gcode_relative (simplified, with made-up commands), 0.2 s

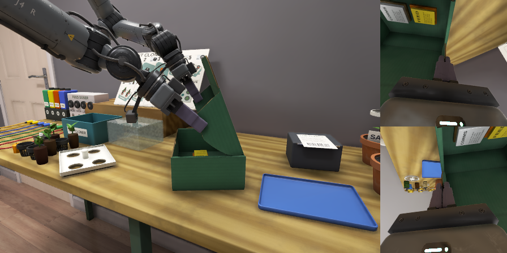R 263 -224 171, 69 -32 -65, 40 92 -3, 7. L 395 10 199, 45 -25 -86, 53 85 3, 2. Base. Camera 2 -665 294, 46 86 -24, 88 -48 -2

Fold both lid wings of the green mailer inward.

T1 G91 G1 X-1.1 Y8.4 Z-8.6 A0.2 B-4.2 C-5.2 S0.0
T2 G91 G1 X-9.1 Y-2.6 Z-8.1 A-4.0 B-2.1 C5.3 S0.1
